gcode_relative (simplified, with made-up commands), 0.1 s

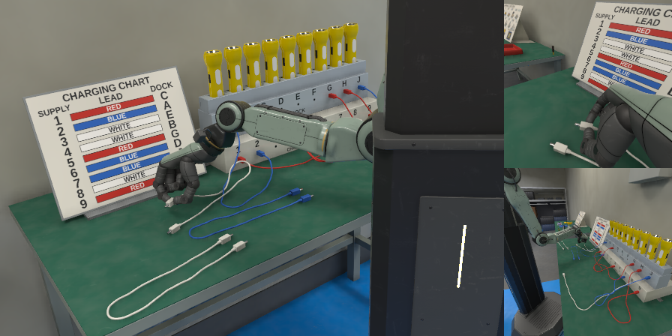R 156 584 42, -38 18 -91, 41 91 0, 0, tips 20 42 128, 24 68 132, 8 54 75, -14 52 67. Base. Camera -872 153 599, 89 20 -40, 19 -98 -7

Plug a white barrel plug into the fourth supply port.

G91 G1 X17.4 Y-16.2 Z10.1 A0.0 B0.0 C-6.1 S0.0
M100 (thumb) 0.5 1.0 -0.5
M100 (index) 0.4 -1.0 -0.5
